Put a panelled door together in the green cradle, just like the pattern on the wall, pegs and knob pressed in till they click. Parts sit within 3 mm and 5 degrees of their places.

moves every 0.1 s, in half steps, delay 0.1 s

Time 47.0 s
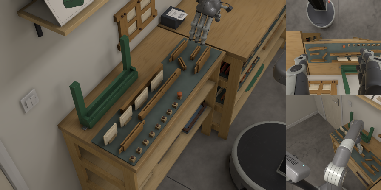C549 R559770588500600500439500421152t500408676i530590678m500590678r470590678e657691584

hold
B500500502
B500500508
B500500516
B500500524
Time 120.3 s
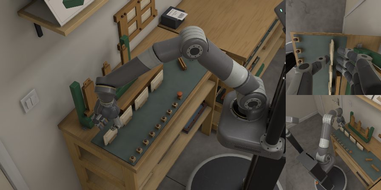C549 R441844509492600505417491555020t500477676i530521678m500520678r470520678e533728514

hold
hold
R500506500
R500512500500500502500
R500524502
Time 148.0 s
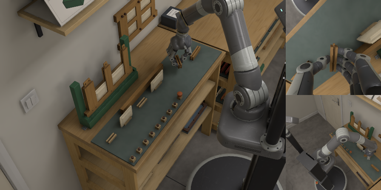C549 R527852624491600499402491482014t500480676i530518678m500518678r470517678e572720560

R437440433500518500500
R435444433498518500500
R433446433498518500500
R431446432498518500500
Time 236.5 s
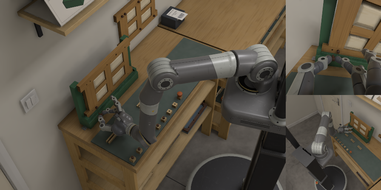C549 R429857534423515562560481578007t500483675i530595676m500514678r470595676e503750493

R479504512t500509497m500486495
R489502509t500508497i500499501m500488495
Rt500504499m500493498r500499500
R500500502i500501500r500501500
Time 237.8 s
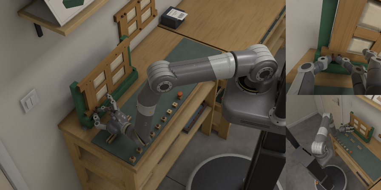C549 R424857538423513562560481578008t500483676i530597675m500515678r470597675e503752495

R492500505
hold
R498500502
hold
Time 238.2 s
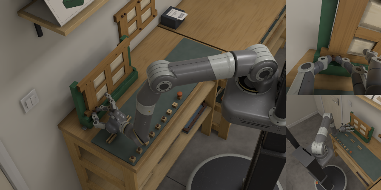C549 R423857538423513562560481578008t500483676i530597675m500515678r470597675e502753495

hold
hold
R498500502
R496500504t500503499m500494498
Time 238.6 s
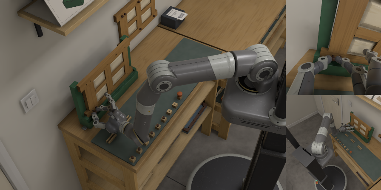C549 R423857538423513562560481578008t500483675i530597675m500515678r470597675e502753495

R496500504t500501499m500498499
Rt500499500m500501500
Rt500498500m500503500
Rt500498500
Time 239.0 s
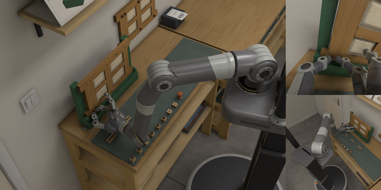C549 R423857538423513562560481578010t500482676i530597675m500515678r470597675e502753495

R498500504
R500500502t500499500i500502499m500503501r500502499
R513500493m500504501
R525500486m500505502
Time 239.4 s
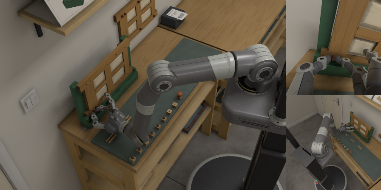C549 R424857538423513562560481578014t500480676i530598674m500517678r470598675e503753495

R519500487m500502501
R506500494502500502500i500512494r500513493
Ri500518489m500499499r500516490
Rt500504500i500523484m500494499r500523484
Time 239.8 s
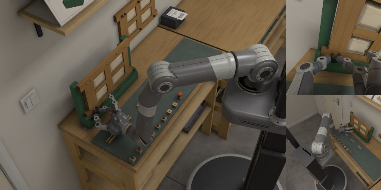C549 R426857537423512562560481578016t500480676i530608669m500519679r470609669e503753493

Ri500516488
Rt500504500m500495500
Rt500504500m500495500
Rt500504500m500495500
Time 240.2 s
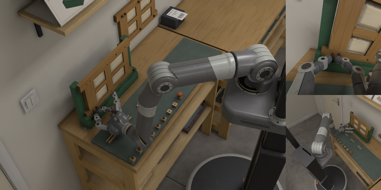C549 R426857536423512562560481578005t500484676i530624657m500513678r470623658e503753493

Rt500504500m500495500
Rt500504500m500495500
Rt500504500
Rt500502499m500496498r500501499
R498500502t500503499i500495504m500494498r500498501
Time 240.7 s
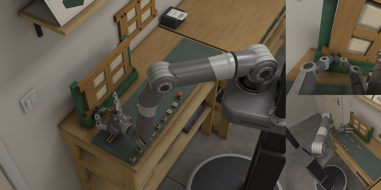C549 R426857536423512562560481578000t500488676i530624657m500509679r470623658e503753493

R496500504t500503499i500494505r500496503
R493500508i500493506r500496503
R487500509t500505498i500494504m500492497
R483498513i500494505
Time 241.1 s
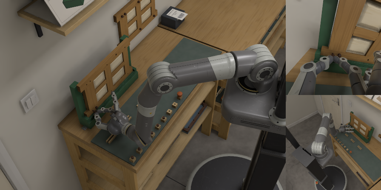C549 R425858537423512562560481578000t500488676i530618662m500508678r470615665e503753494

R481498515r500504497
R479498514t500505498i500497502
R479500514r500504497
R485500511
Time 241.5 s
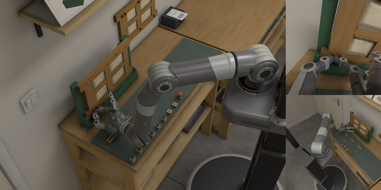C549 R423858539423512562560481578000t500489676i530612667m500507678r470617664e503754495

hold
hold
R492498505t500502499m500496499
R500498500498500500500t500500501m500499500
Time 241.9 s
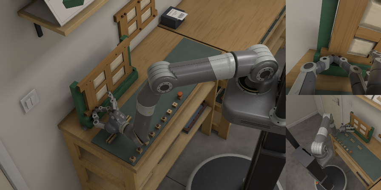C549 R423858539423513562560481578000t500489676i530612666m500508678r470617663e503754495

R517498493496498498500t500498500m500501500
R533496483494498494500t500496500i500501499m500505500r500501499
R548490476489496489500t500488500i500507495m500513500r500504497
R556486474483494487500t500489500i500509494m500513500r500505495e508426507
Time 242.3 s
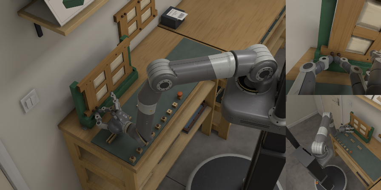C549 R429857535422519560557482580005t500484676i530614665m500513678r470617663e503746494

R562482481479492482500i500508494e510412523
R565478485476492478500i500506495r500505496e515404535
R565472489474492476500t500498500
R567470493474492476500r500502498
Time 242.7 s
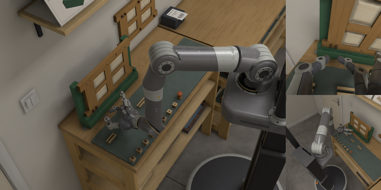C549 R443853531424541550550488586023t500476676i530623658m500522678r470624657e506726500

R566470497472494476500i500502499
R566470499472494476500
R566470501472496474500
R568470503472498474500
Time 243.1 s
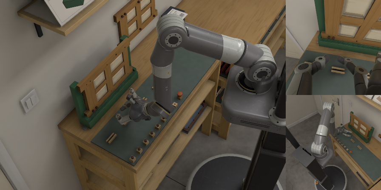C549 R458847530431563536545498589024t500475676i530625657m500522678r470624657e515705512

R568470503474498474500
R570470505474500472500
R570474507474500472500
R569476509476502470500
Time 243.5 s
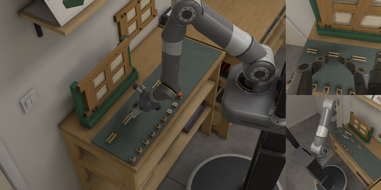C549 R474841531445580523545506589024t500475676i530625657m500522678r470624657e529688522

R567480509478502468500
R567484509478504468500
R567494511478504468500
R565502513481504466500
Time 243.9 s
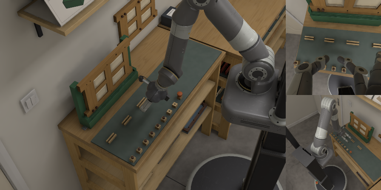C549 R489838533465593511550509586024t500475676i530625657m500522678r470624657e541679526

R561514513483504467500
R553524510485504465500
R543540509485504465500
R531550508487502465500
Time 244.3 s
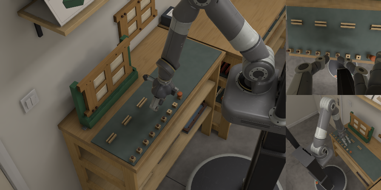C549 R502844535490599500554506584024t500475676i530625657m500522678r470624657e538681524

R521556508488502469500
R514556505492502475500
R508548503493500481500
R504538500497500488500
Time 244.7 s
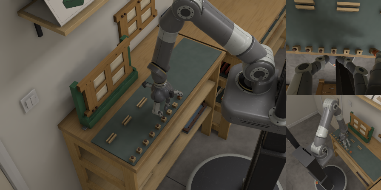C549 R506855536509599492556501583024t500475676i530625657m500522678r470624657e525693523

R502526502
R500514500
hold
hold
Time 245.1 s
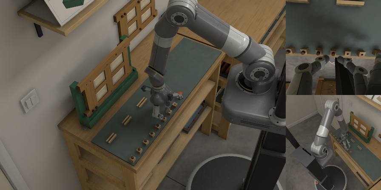C549 R506859536512599492556500583024t500475676i530625657m500522678r470624657e522697523

R500500500
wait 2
R500504502
R500510502
R500518500
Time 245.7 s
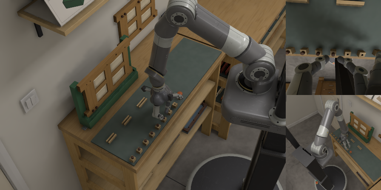C549 R506860536512599492556500583024t500475676i530625657m500522678r470624657e522698524

R498522500
R500520500
R500516500
R500510500
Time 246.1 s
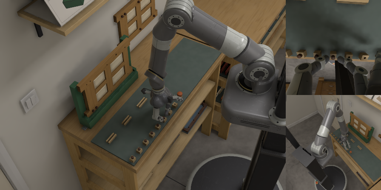C549 R506865536512599492556500583024t500475676i530625657m500522678r470624657e519701525

R500506500
hold
hold
Rt500505500m500496500
Rm500495500
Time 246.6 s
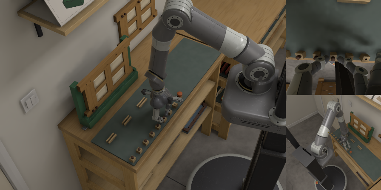C549 R506865536512599492556500583022t500476676i530625657m500522678r470624657e519702526

Rt500506500m500495500
Rt500506500m500495500
Rt500502499m500498499
Rt500505498i500497502m500492497r500498502
Ri500495504r500496504
R500498502t500506498i500493506m500492497r500495504
